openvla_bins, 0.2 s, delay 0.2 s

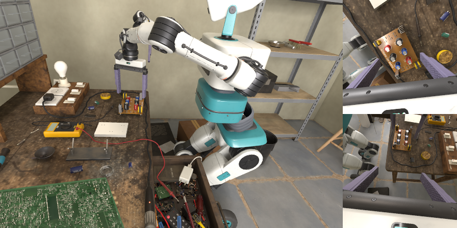R -200 -321 1123, -3 99 -12, -99 -4 -10, 128. L -194 -103 937, -9 86 51, -96 -20 18, 120. Base. Camera 486, 9 -85 -51

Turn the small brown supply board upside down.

128 128 128 128 128 128 255 128 127 131 130 112 118 239 128 128 128
